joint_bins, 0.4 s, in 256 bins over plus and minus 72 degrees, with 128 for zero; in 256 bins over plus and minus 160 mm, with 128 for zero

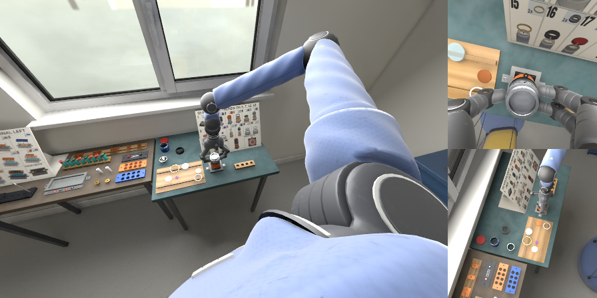R joints 104 53 -125 120 -66 -4 -105, 620 -331 83, 0 0 -100, -19 -98 0, 49, tips 0 -37 164, 15 34 161, -15 34 161. Torso joints 668. Head -35 46. Camera 122 -53 764, 57 -39 -72, -57 -82 0

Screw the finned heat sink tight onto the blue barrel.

127 128 129 128 128 128 145 57 128 128 128 128 128 129 128 129 129 129 128 128
